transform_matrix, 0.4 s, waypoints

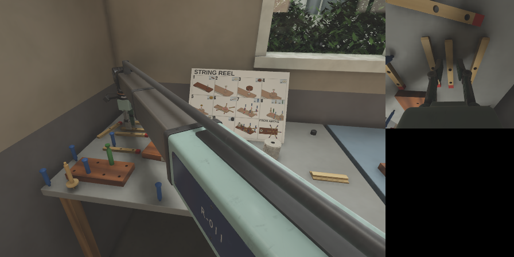R 603 -782 33, 0 0 -100, 0 -100 0, 30. Base. Camera 192 23 494, 13 -86 -49, -99 -15 0
matrix: 1.000 0.002 -0.003 0.603 0.002 -1.000 -0.003 -0.782 -0.003 0.003 -1.000 0.033; gripper: 0.030
base: 0.000 0.000 0.000

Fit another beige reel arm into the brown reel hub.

matrix: 1.000 0.002 -0.003 0.603 0.002 -1.000 -0.003 -0.782 -0.003 0.003 -1.000 0.017
